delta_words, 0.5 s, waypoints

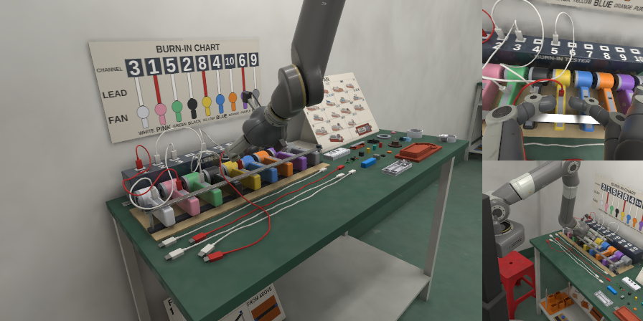R -7 235 731, -43 67 61, 79 -5 61, 20, tips 0 -23 158, 30 125 157, 0 20 160, -30 123 158. Base. Camera 341, -2 33 94, 100 7 0

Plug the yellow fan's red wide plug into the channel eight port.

R right 17 up 41 near 134 tipnear 24 cw 22 tipleft 4 open 31t500485503i500499501m500516502r500501499 B500500500
